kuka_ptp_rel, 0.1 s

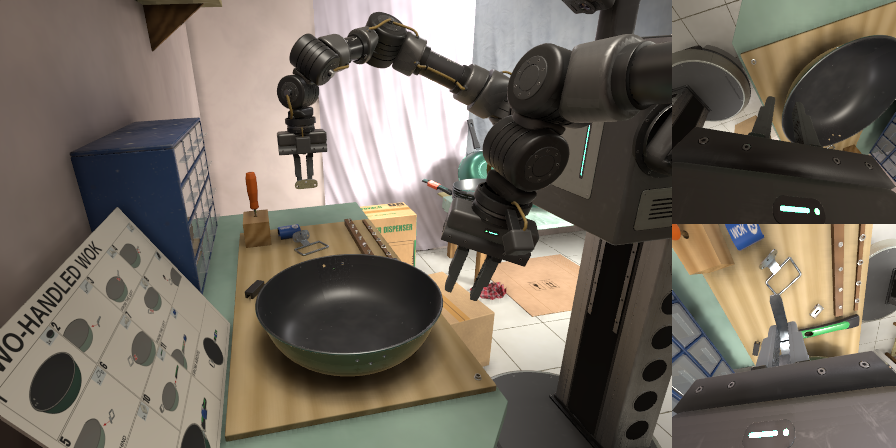R joints 121 16 -127 74 -73 36 55, 618 -227 210, 0 0 -100, -100 2 0, 13. L joints 121 49 -110 135 -66 6 60, 439 247 165, 20 -20 -96, 86 -43 27, 26. Torso joints 596. Base. Camera 695 733 475, -14 -92 -36, -98 17 -5

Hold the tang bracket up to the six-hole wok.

R: PTP_REL {A1 0.05, A2 0.09, A3 0.07, A4 0.18, A5 0.00, A6 -0.07, A7 0.09}
R: GRIP(0.0)
L: PTP_REL {A1 -1.33, A2 -1.37, A3 -0.14, A4 -0.92, A5 0.20, A6 -1.44, A7 -3.59}
